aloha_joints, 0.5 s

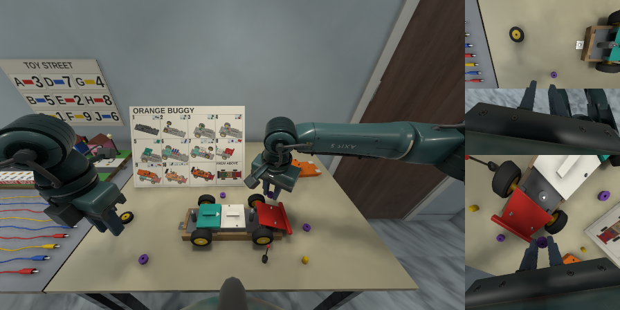R joints 99 34 -96 112 -92 89 -67, 429 -114 87, 14 -8 -99, 58 82 1, 20. L joints 132 71 -120 137 -74 88 50, 298 259 129, 0 -1 -100, -22 -98 0, 25. Torso joints 276. Base. Head 0 35. Camera 116 0 442, 82 0 -57, 0 -100 0
[2.309, 1.244, -2.098, 2.397, -1.287, 1.528, 0.866, 0.23, 1.721, 0.588, -1.678, 1.946, -1.613, 1.554, -1.171, 0.18, 0.276, 0.000, 0.000, 0.000, 0.001, 0.609]

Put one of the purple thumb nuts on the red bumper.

[2.311, 1.246, -2.097, 2.399, -1.287, 1.529, 0.868, 0.23, 1.722, 0.589, -1.678, 1.949, -1.613, 1.555, -1.169, 0.09, 0.276, -0.029, 0.000, 0.000, 0.004, 0.610]
